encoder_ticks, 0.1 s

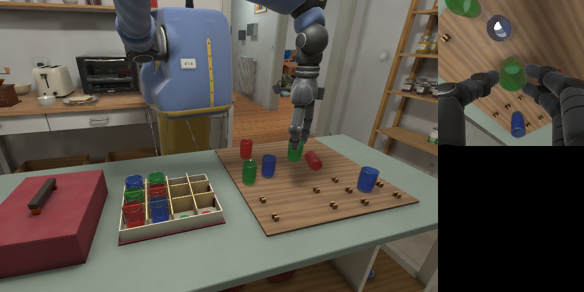R joints 116 11 -112 100 -69 21 51, 730 88 140, 2 0 -100, -60 80 -1, 34, tips 0 -29 176, 15 29 178, -15 28 177. Torso joints 601. Base. Camera 1199 -387 404, -82 39 -42, 42 91 1
3370,2169,773,3181,1263,2291,2630,34,0,-29,176,15,29,178,-15,28,177,601,0,0,2048

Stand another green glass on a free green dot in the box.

3394,2212,763,3200,1256,2309,2601,20,0,-20,174,15,20,176,-15,21,176,601,0,0,2048
